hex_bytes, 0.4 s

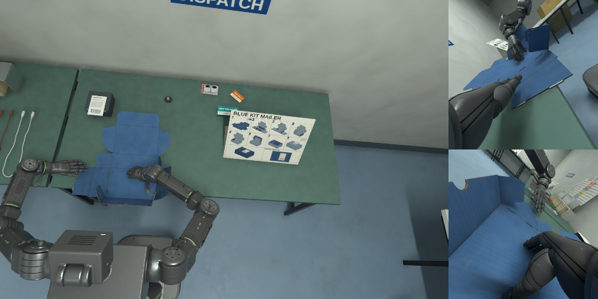R -267 1415 368, -2 100 2, -96 -3 27, 81, tips 13 -10 103, 18 89 104, 4 90 105, -11 91 102, -24 88 85. L -597 1429 390, 18 98 3, -95 18 -24, 23, tips 47 -87 63, 23 -120 81, 4 -126 89, -15 -122 82, -33 -101 74. Base. Camera 2227, 11 93 36, 99 -12 0

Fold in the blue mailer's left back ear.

7FA8038048008008001F47FC84F81D7FF7A381B8047DD7F58008008008008008005186088FC8107F37BDB56800800800800800800800800800800800800800800800800800800
